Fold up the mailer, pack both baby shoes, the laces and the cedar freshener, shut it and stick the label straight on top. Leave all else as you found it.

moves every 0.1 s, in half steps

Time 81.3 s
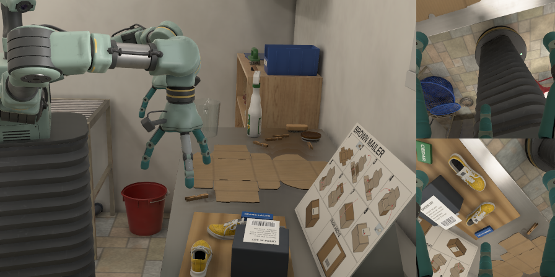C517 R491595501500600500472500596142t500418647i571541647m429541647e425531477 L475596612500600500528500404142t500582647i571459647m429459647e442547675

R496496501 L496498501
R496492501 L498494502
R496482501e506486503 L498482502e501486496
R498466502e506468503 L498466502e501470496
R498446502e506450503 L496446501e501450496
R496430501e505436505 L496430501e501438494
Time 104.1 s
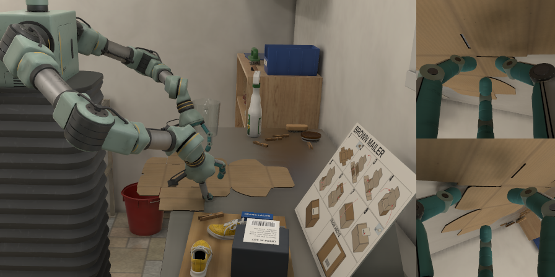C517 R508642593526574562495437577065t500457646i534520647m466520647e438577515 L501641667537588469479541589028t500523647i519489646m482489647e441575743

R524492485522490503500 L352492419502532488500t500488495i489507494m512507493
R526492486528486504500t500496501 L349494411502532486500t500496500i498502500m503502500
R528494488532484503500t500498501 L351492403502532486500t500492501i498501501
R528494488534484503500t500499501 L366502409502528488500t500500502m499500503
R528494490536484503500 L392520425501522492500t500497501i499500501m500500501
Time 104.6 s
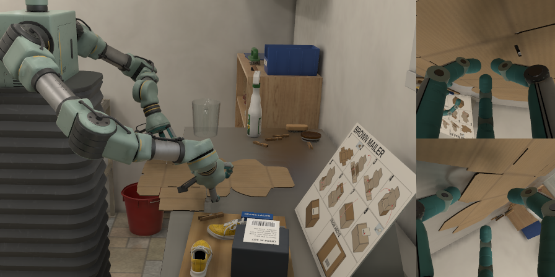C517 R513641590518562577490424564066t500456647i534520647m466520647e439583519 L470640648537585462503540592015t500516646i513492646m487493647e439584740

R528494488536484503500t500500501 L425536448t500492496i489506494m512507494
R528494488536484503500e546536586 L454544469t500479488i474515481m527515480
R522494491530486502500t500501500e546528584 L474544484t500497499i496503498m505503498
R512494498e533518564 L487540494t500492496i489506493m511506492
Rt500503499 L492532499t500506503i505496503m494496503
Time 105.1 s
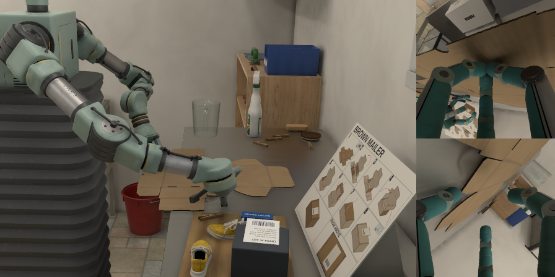C517 R518640588509546588487413547065t500457647i534520647m466520647e445589533 L463648642536585461507540592000t500509644i507497643m494498643e436593735

Lt500505503i506496504m493495503
hold
hold
Lt500503502
Li500499500m500500501
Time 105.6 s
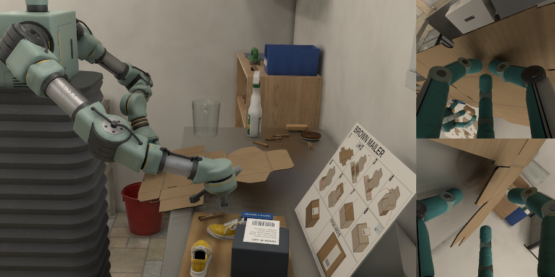C517 R518640588508545589487412546064t500459647i534520647m466520647e446589534 L462651642536585461507540592012t500513646i512494647m488493646e435595735

hold
L500498502
L502498502
L501498504
hold
R497496504
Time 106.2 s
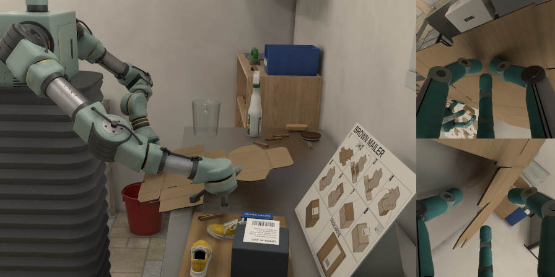C517 R518640588508545589487412546064t500459647i534520647m466520647e446589534 L463651642536585461507540592012t500514647i512493647m488493647e435594735

hold
hold
hold
R508496529
R518496555e524512554 L498500500
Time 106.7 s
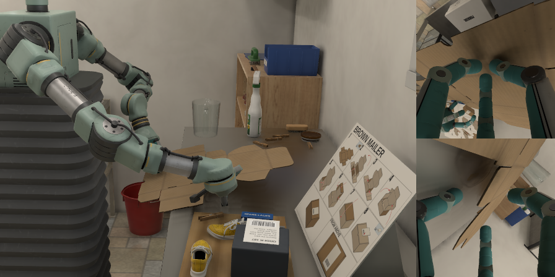C517 R518640589508545589487412546064t500459647i534520647m466520647e446589534 L463651642536585461507540592012t500514647i512493647m488493647e435594735

R524496580e530516571 L498502500
R524498586e528516571 L498506500
R514498581
R506498572
R499496563
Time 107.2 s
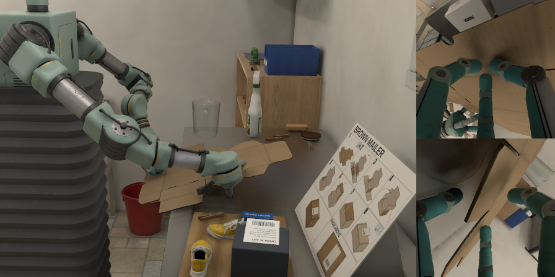C517 R522640604508545589487412546064t500459647i534520647m466520647e450592545 L463652642536585461507540592012t500514647i512493647m488493647e435595735

R496496556 L498496500
R496496542 L498484500t500501500
L502468500
L515446496
Rt500501500 L536432491
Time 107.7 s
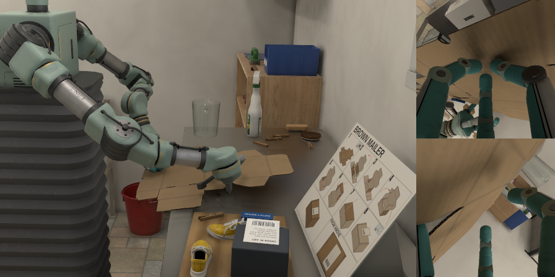C517 R522640612508545589487412546064t500459647i534520647m466520647e450593547 L463649642536584461507540592012t500515647i512493647m488493647e436593735

L574440489t500499500e554444488
L611462490e557442482
L634484494
L636498494
L602516497
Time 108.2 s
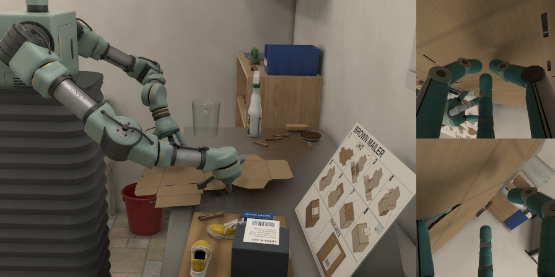C517 R522640612508545589487412546064t500460647i534520647m466520647e450593547 L483641641536585461507540592012t500514647i512493647m488493647e446584732

L559534499
L522544499
L504542501
L498528502
Rt500502499
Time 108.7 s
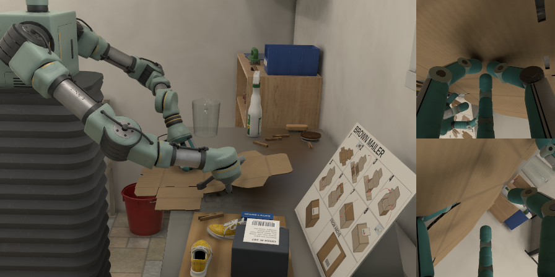C517 R522640612508545589487412546065t500458647i534520647m466520647e450594547 L491647641536584461507540591009t500510645i512493647m488493647e447585729

Lt500506503
Rt500504499 L494512497t500508503
Lt500509504i501501500
Rt500505500 Lt500510505
R493488505t500495500i509505500m491505500 Lt500510506
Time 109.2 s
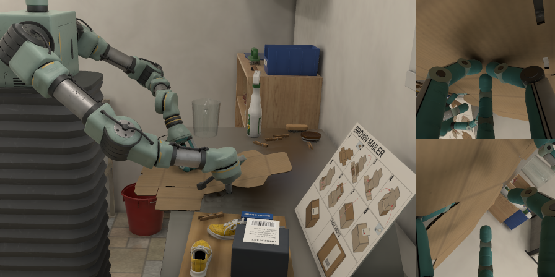C517 R522640612508545589487412546065t500458646i534520647m466520647e450594547 L492648641537584461507540591008t500509644i511493646m488493647e447585729

R482476515t500489500i512507500m488507500 Lt500511506i502501501
R471470520495500491500t500488500i510506500 Lt500512506
R463474521487500478500t500492500 Lt500513506i501500501
R457480518479498463500m498501500 Lt500514506
R449482519475494452500t500502500 Lt500515506
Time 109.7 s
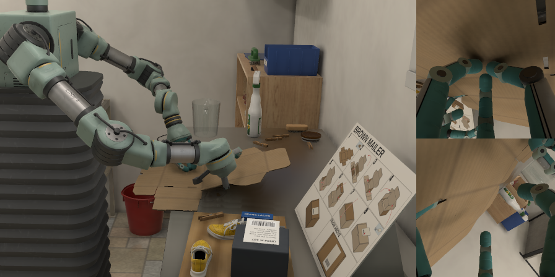C517 R518636614513549586479416550094t500439646i545526647m454526647e445595539 L491647641536584460507540591009t500510645i512493647m488493647e447585729

R444484520472490443500t500506500e455504439 Lt500516506
R438486521469488439500t500508500 Lt500517506
R436490521467488436500t500510501 Lt500517507
R435496519467488436500t500510501 Lt500518507
R437500517469488439500t500510501 Lt500518507
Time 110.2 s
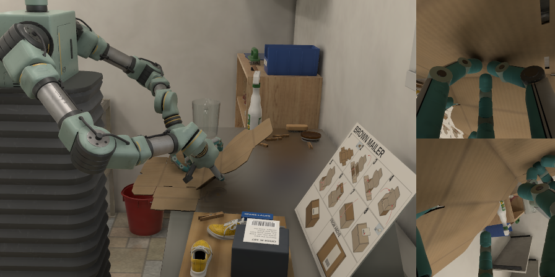C517 R509634615529558576446444563092t500443646i545526647m454527647e436595527 L491647640536584460507540591010t500511645i512493647m488493647e447585729

R439506515470488441500t500509501 Lt500519507
R445508514472488445500t500508500 Lt500519507
R452510511475490452500t500507500 Lt500520507
R460510508478492460500
R469508507483494467500 Lt500520507
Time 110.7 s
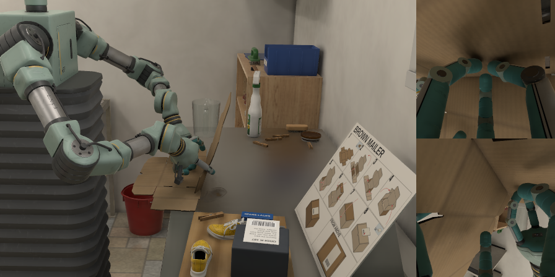C517 R499636616544558569427479565088t500449646i545526647m454527647e427600523 L491647640536584460507540591011t500512645i512493647m488493647e447585729

R479510505486496474500 Lt500520507
R485516504487496476500t500503501
R491520503487496476500t500502501 Lt500521507
R494526501485496476500
R496524501487496480500t500501500
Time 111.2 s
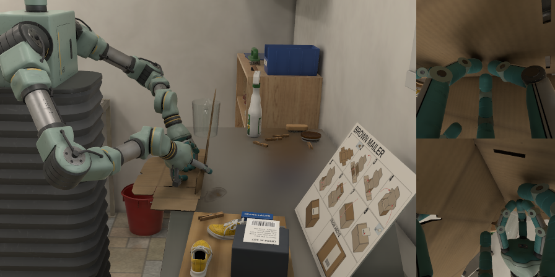C517 R497638616552555565423496564088t500450647i545526647m454527647e422604524 L491647640536584460507540591011t500512645i512493647m488493647e447585729

R496518501492498487500
Rt500500499
Ri503500500
Rt500499500
Ri505500500
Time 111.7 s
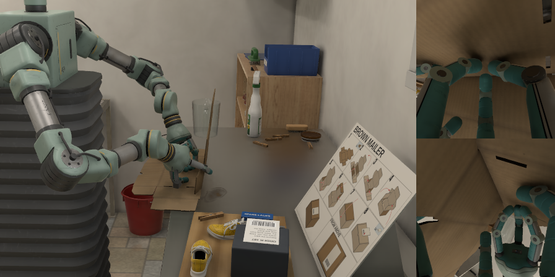C517 R497639617555554564422505562087t500448646i542526646m454527647e421605525 L491647640536584460507540591011t500512645i512493647m488493647e447585729

Ri506500501 L499510506t500525507i503498500m497498500
R496508499499500496500i507500501 L498484514502506500500t500535505i510494500m489494500
R494508501499500492500 L496454526502514498500t500542503i514492499m486492499
R492506501498502486500i508500500 L488442551503532496500t500541502m488493500
R490506501498502486500i509499500 L480442570503552492500t500528499i507496500m493496500
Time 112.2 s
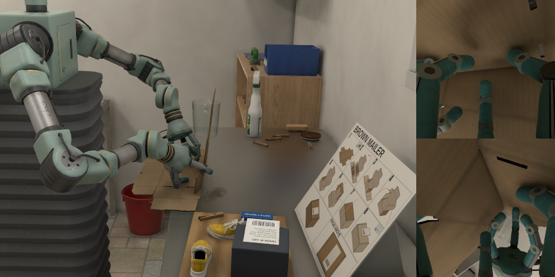C517 R497639616556553564422507562087t500447647i541527646m454527647e420606525 L491642643534584459513539591052t500547649i524487646m476487646e447581732

R490506501498502488500i511500500 L474444581501568490500t500499499
Ri512500501 L471448585502576488500t500480499
Ri513500500 L477452588502578488500t500477499
Ri514501500 L487460589502578486500t500484499
Ri515501500 L509476592502576484500t500492499e465476543
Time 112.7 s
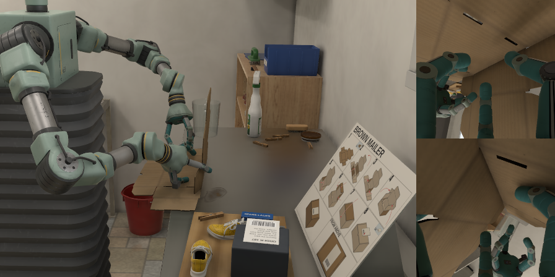C517 R496639617558550564422511562087t500447647i541525647m454527647e417607525 L486633659518583448556535575047t500534647i526485647m474485647e441566748

Ri516501500 L526496595503576482500e472502526
Ri517502500 L542508599501576482500
R496508499i517502499 L550516598501576482500
Ri517502499 L565514576498562484500
Ri518503499 L576514546498544488500
